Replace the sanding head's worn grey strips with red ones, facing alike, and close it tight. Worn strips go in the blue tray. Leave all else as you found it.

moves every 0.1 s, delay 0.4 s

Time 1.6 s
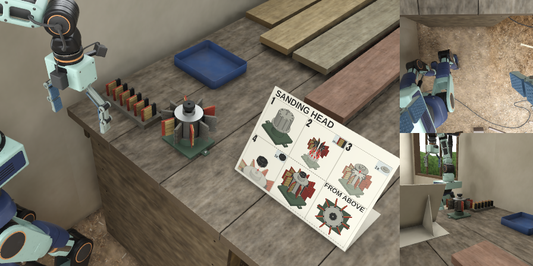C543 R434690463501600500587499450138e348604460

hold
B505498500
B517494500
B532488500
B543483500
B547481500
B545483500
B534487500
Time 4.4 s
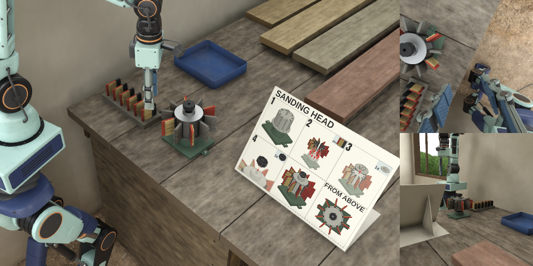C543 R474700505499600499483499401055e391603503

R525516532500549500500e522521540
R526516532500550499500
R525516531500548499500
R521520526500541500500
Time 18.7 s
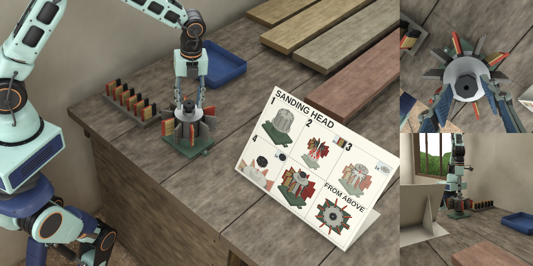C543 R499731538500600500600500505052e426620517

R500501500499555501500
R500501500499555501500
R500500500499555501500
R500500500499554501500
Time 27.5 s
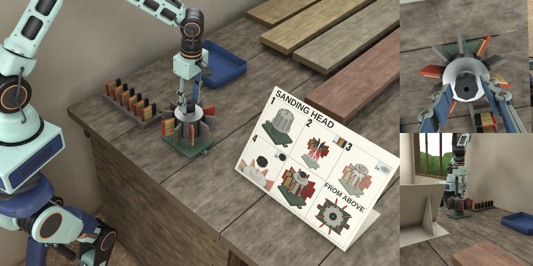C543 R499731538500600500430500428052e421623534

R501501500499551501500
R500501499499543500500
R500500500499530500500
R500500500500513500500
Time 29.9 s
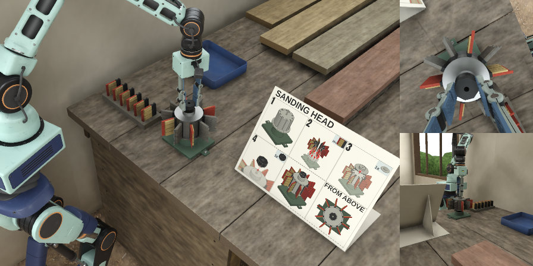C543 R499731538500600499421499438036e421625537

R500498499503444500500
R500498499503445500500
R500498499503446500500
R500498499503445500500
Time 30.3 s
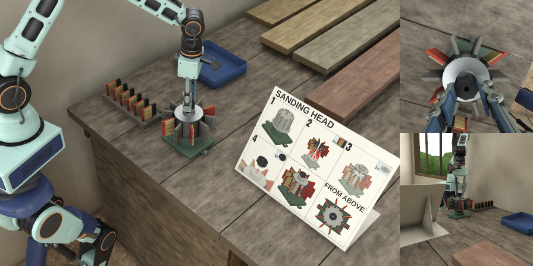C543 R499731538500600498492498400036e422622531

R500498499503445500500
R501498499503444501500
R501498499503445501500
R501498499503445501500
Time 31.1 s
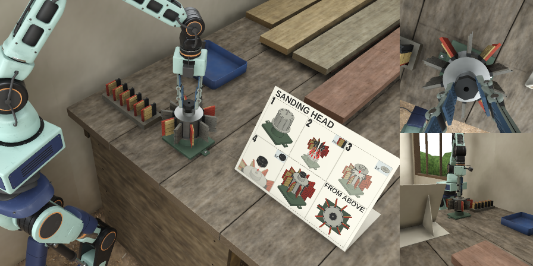C543 R499731538501600499600499499036e425620518

R501497499502446499500
R501497499502445499500
R501497499502449499500
R501497499502457499500
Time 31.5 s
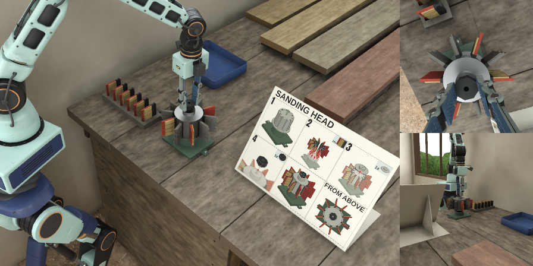C543 R499731538500600499568500573036e427619513

R501496499503470499500
R501497499503486500500
hold
R501497499502500500500
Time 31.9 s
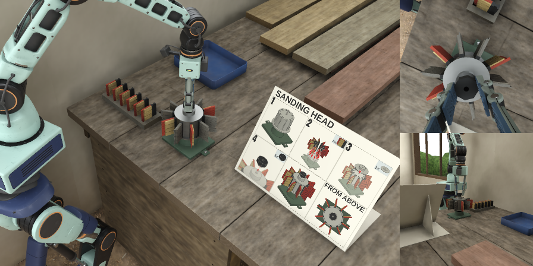C543 R499732538500600498498502600036e429620509

hold
R501497499502501500516
hold
hold
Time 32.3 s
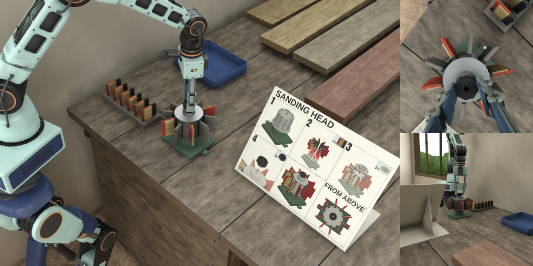C543 R499732538500600498478502598036e430620507

hold
hold
hold
R500500500500509500500
R500500500499525500500
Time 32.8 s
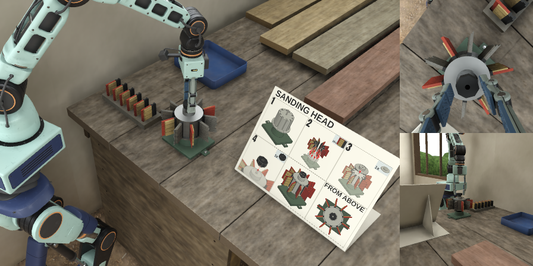C543 R500731538500600500479500598052e430620506

R499500501499540501500
R499500501499549501500
R500500500499553501500
R500500500499554500500
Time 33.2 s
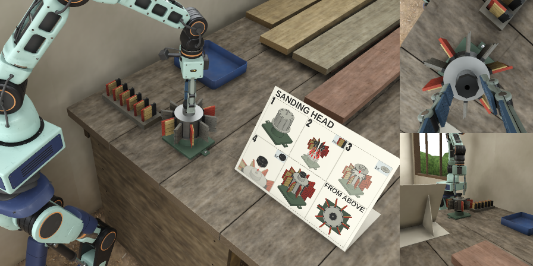C543 R500731538500600500488500599052e430620506

R500500500499554500500
R500500500499555501500
R500501500499555501500
R500501500499555501500
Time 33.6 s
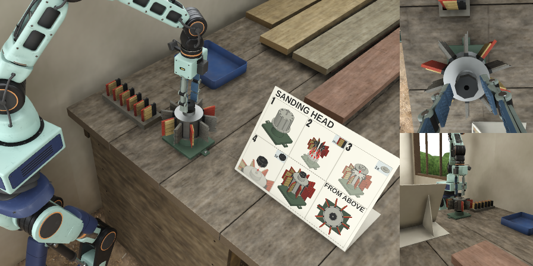C543 R500731538500600500558500581052e428619511

R500500500499556501500
R500500500499554501500
R500501500499554501500e496503517
R500501500499555501500
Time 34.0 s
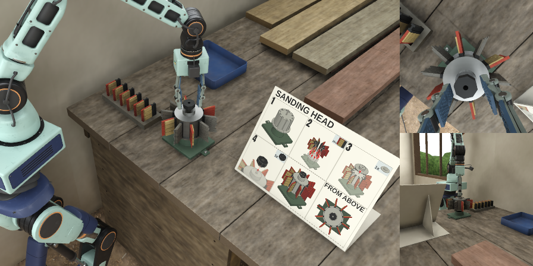C543 R500731538500600500599500513052e426619516

R500500501499554501500
R500500500499555501500
R500500500499554501500
R500500500498555501500
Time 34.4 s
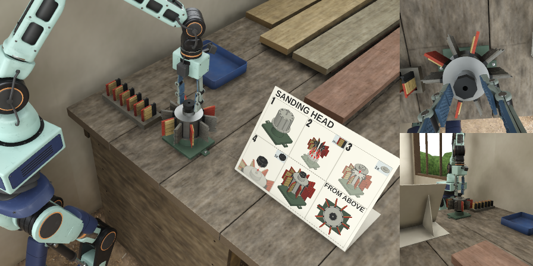C543 R500731538500600500577500436052e425620522

R500500500498554500500
R500500500499555500500
R500500500499555500500
R500501500499555501500
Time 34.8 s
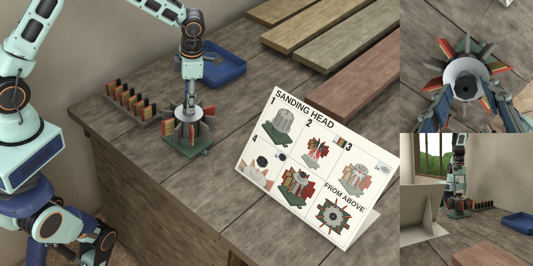C543 R500731538500600500506500400052e423621528

R500501500499554501500
R500500500499554500500
R500500500499554500500
R500501500499554501500e497511519
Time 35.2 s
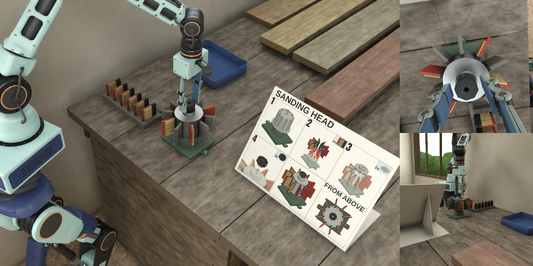C543 R500731538500600500430500428052e421623534

R500501499499550501500
R500500500499543500500
R500500500500530500500
R500500500500513500500
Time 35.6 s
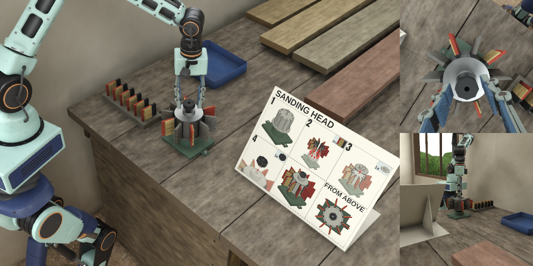C543 R499731538500600500400500501052e420626540

hold
R500500500
R500501500500500500474
hold
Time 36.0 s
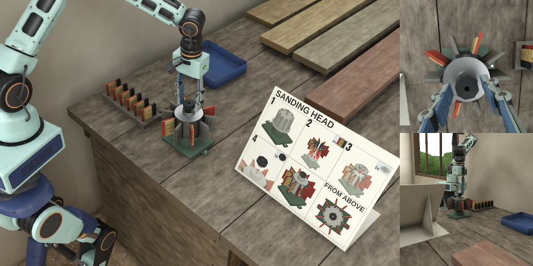C543 R499731538500600500415500553052e419630546

R500500500
hold
hold
hold
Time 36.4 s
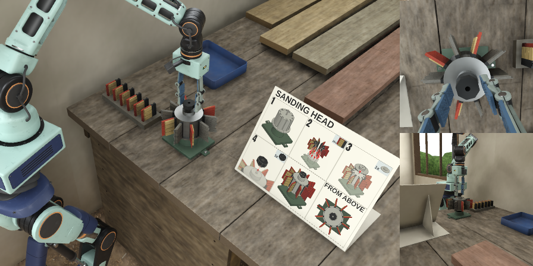C543 R499731538500600500416500554048e419630547

R501499499500491499500
R501499499500475499500
R501499499501461499500
R501499499501452499500
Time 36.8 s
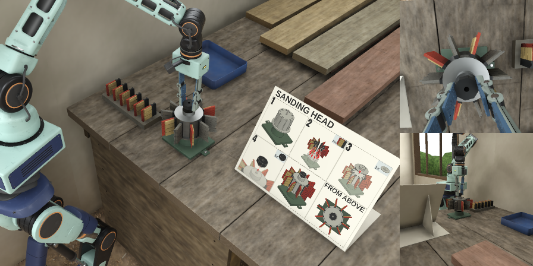C543 R499731538500600500416500554036e419630547

R501499499501447499500
R501499499501445499500
R501499499502446499500
R500499499502445499500
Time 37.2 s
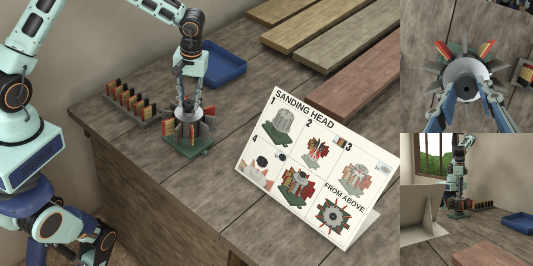C543 R499731538500600500401500515036e419628544

R500499499502445499500
R500498499502445499500
R500498499502445499500
R500498499503446499500
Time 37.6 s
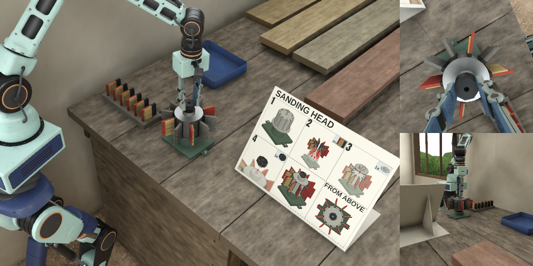C543 R499731538500600499421499439036e421625537

R500498499503447500500
R500498499503446500500e503496486
R500498499503445500500
R500498499503445500500
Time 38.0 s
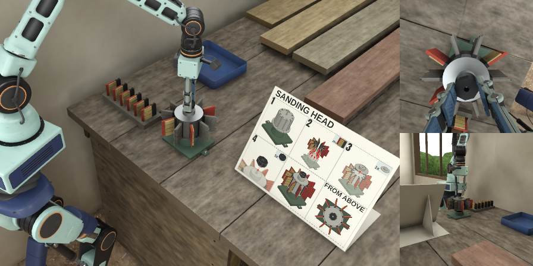C543 R499731538500600498491498400036e422622530

R500498499503446500500
R500498498503446501500
R500498498503446501500
R500497498502446501500
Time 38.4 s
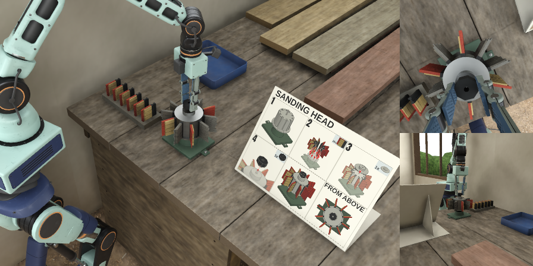C543 R499731538501600498566498425036e424621525

R500497499502446501500
R500497499502445500500
R501497499502450500500
R500497499501458500500
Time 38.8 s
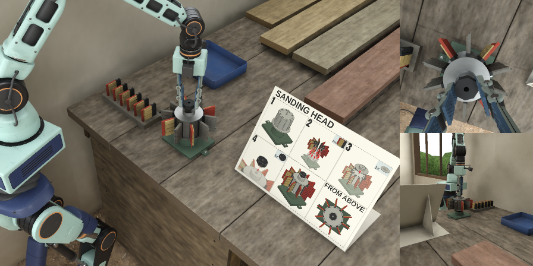C543 R499731538501600499600499496036e425619519

R500500499500471500500
R500500499500486500500
hold
hold
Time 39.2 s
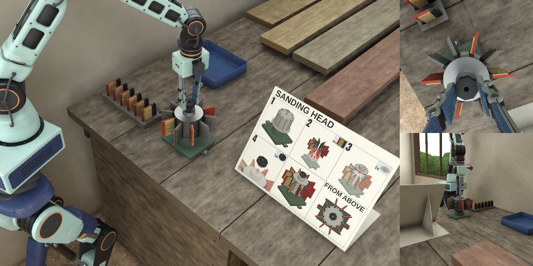C543 R500730538500600500575500566036e427619513

R500492500
R501483498
R503475491
R506476481
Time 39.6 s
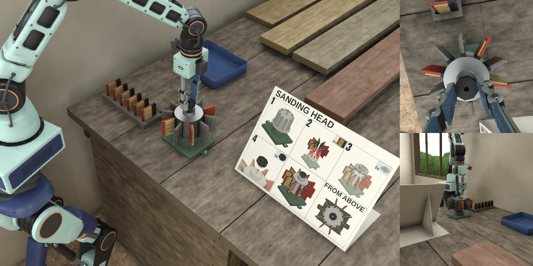C543 R499730538500600500561500579036e428619511

R510492467
R514510455
R516522451
R516527452
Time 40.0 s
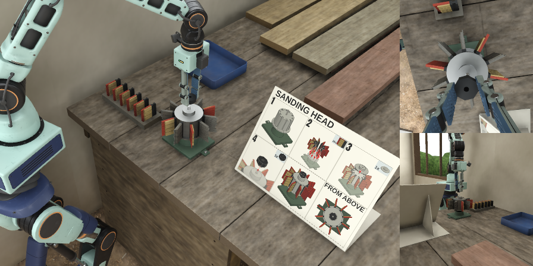C543 R500723535500600500561500579036e425617510

R515531453500500499500
R513534457
R511539462
R510545468e522521490
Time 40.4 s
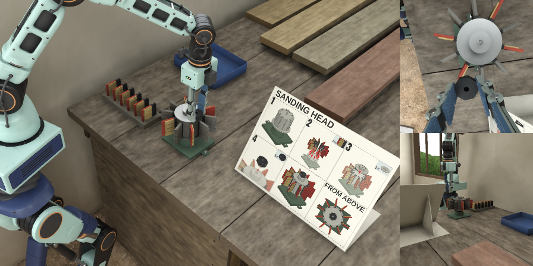C543 R506727516499600500561501579036e429619504

R507547478e521521494
R504545487e519520496
R501533495
R500521498500501499500
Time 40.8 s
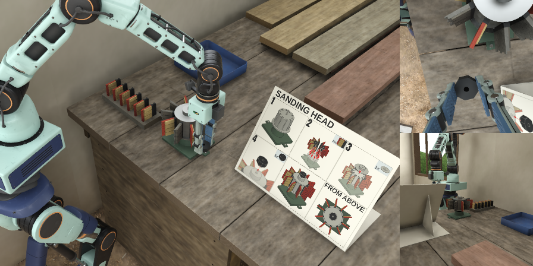C543 R512743498499600500561500579036e438626497

R500509500
hold
hold
hold
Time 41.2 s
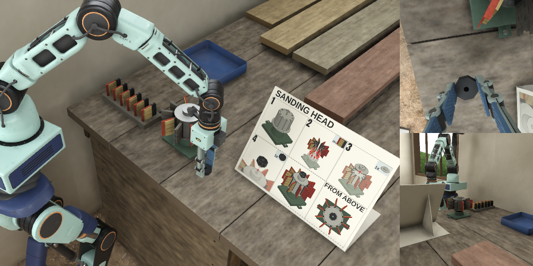C543 R514760493499600500561500579036e446635495

hold
R500504500
R499510500
R499514500
R500515500
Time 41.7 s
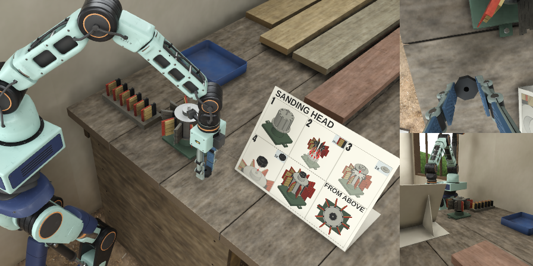C543 R514762493500600500561500579036e447636494

R500512500
R500509500500500500516
hold
hold
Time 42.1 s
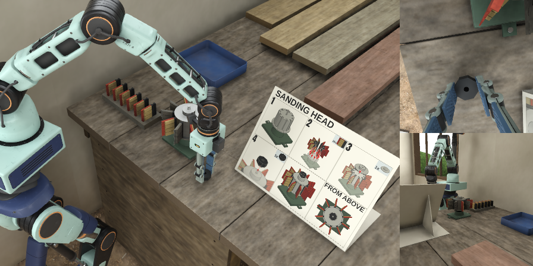C543 R513766493500600500561500579036e448637494

hold
R500499500
hold
hold
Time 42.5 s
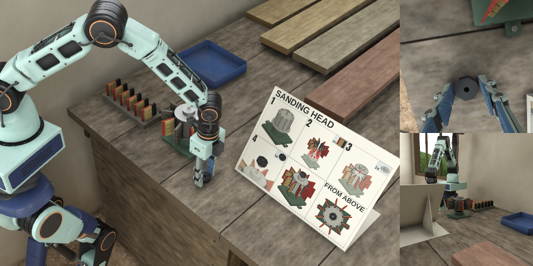C543 R514769493500600500561500579051e450640494

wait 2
R500490500
R500477501500500500506
R499461503
R498451508
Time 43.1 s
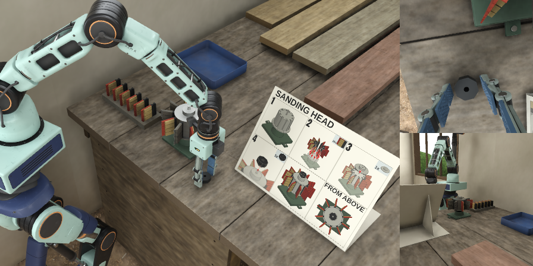C543 R514769493500600500561500579052e450640494

R495447516
R492451525
R490457534500499501500
R488462540
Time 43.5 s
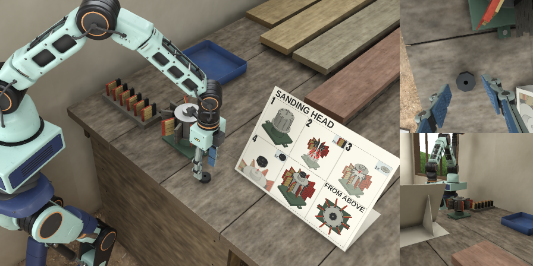C543 R513757494500600500561500579058e446634494

R487467544
R486471546
R485475548
R485478547500500501500
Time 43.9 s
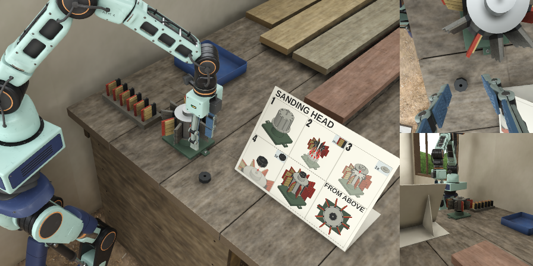C543 R509736506501600500561499579058e435624499

R487489541
R490502531
R495511517
R499514506
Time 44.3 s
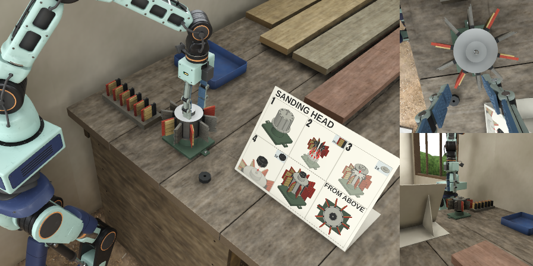C543 R503724527501600500561499579058e427618506

R500509501500500500500
hold
R500500500
hold
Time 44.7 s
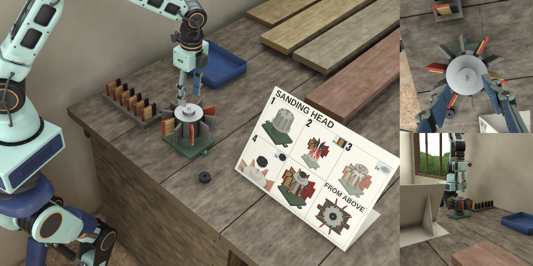C543 R500725538500600500561500579058e425617511

hold
hold
R500508500
R500516500
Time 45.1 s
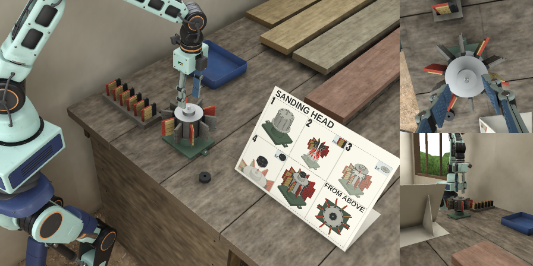C543 R499727538500600500561500579058e426618511

R500521500
R500521500500500500473
R499516500
R500508500
R500502500
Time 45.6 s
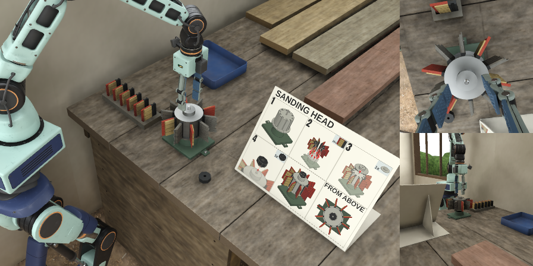C543 R500730538500600500561500579058e428619511

hold
hold
hold
hold
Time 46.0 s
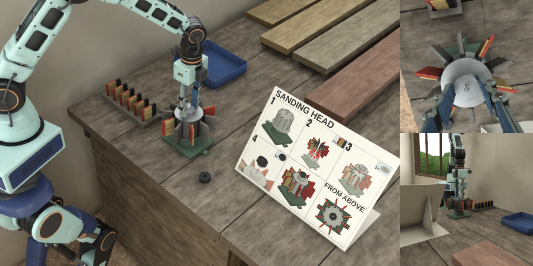C543 R500737538500600500561500579041e430621512

R500495500
R500488500
R501475500
R502466498
R506468489
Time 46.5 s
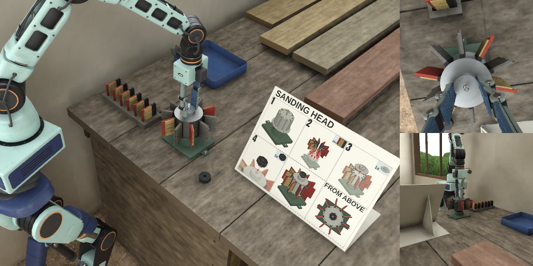C543 R500737538500600500561500579041e430621512

R513478477
R520496462e508505490
R525511452
R527521450
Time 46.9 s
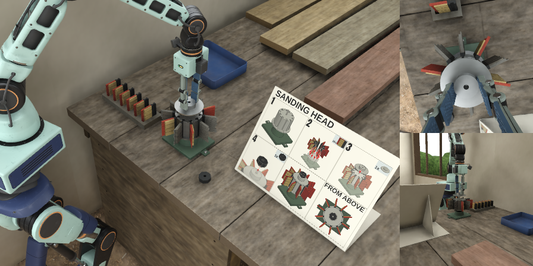C543 R500727537500600500561500579041e427618511

R528523449500500499500
R527524449
R527524450
R526525451500500499500
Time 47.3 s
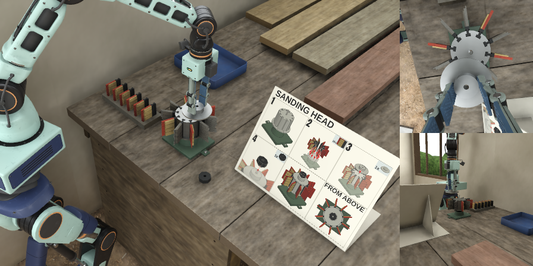C543 R507724523499600500561500579041e430620506

R525526451
R525528452
R524532455500500499500
R520538462
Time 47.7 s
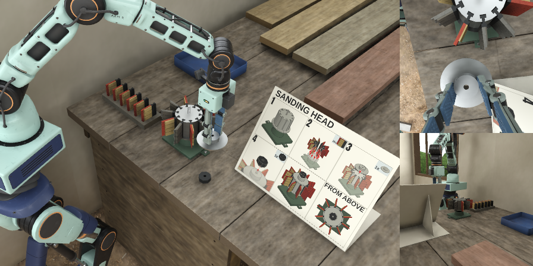C543 R520734501499600500561501579041e441629498

R515540472
R509532485
R504521494
R501509499500501499500
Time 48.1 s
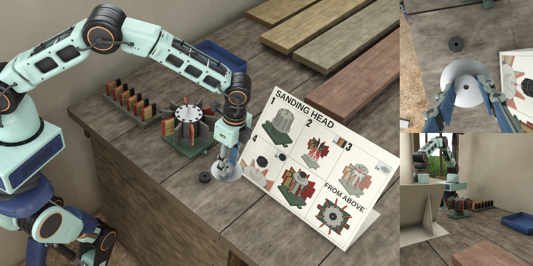C543 R530747480499600500561501579041e451643488

hold
R499500501
hold
R500500501
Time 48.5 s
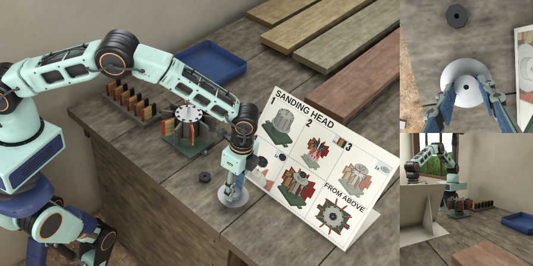C543 R535761472499600500561501580041e457654483

R500503500
R500508500
R500513500
R500515501
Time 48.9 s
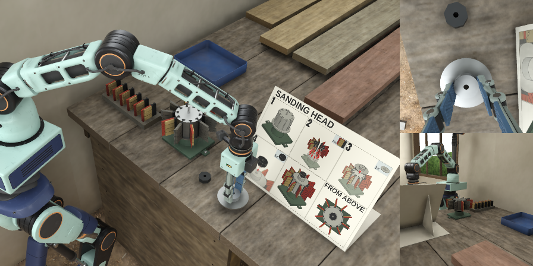C543 R535762472500600500561500579041e457654483

R500512500
R500508500500500499517
hold
R500503500500500500500
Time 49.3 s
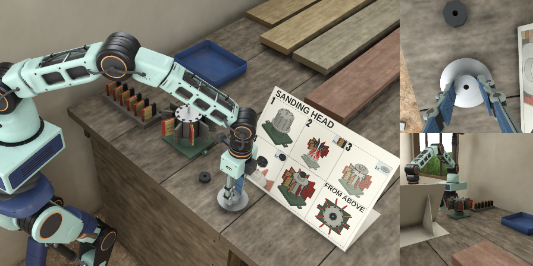C543 R535765472500600500561500579041e458656483

hold
hold
hold
hold
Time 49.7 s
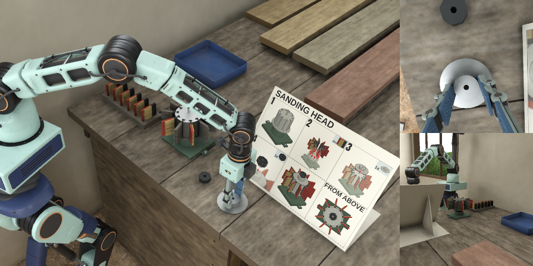C543 R535769472500600500561500579048e459657483

hold
R500489500
R499477501500499500468
R494462508501498501500
R487455516502496503500
R480457527502494504500e484468513
